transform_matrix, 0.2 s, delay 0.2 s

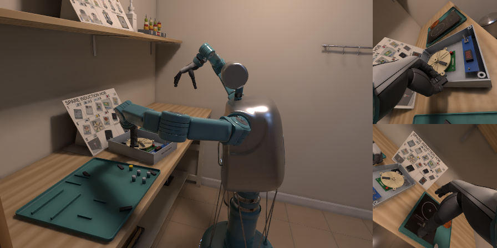R 425 -121 329, 0 0 -100, 100 0 0, 96, tips 15 -12 123, 21 106 124, 4 106 125. L 565 236 89, 0 -2 -100, -40 92 -2, 9, tips 16 -33 125, 24 -57 126, 7 -57 125. Base. Camera 82 1102 529, 24 -92 -32, -96 -27 6
right matrix: 0.000 1.000 0.001 0.425 1.000 0.000 -0.001 -0.121 -0.001 0.001 -1.000 0.329; gripper: 0.096; thumb: 0.015 -0.012 0.123; index: 0.021 0.106 0.124; middle: 0.004 0.106 0.125
left matrix: -0.917 -0.400 0.004 0.565 -0.400 0.916 -0.020 0.236 0.004 -0.020 -1.000 0.089; gripper: 0.009; thumb: 0.016 -0.033 0.125; index: 0.024 -0.057 0.126; middle: 0.007 -0.057 0.125
base: 0.000 0.000 0.000

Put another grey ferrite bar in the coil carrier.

right matrix: 0.000 1.000 0.000 0.425 1.000 0.000 0.001 -0.121 0.001 0.000 -1.000 0.330
left matrix: -0.944 -0.331 0.009 0.628 -0.331 0.943 -0.027 0.143 0.001 -0.028 -1.000 0.078; gripper: 0.000; thumb: 0.017 -0.041 0.123; index: 0.023 -0.053 0.125; middle: 0.007 -0.054 0.124
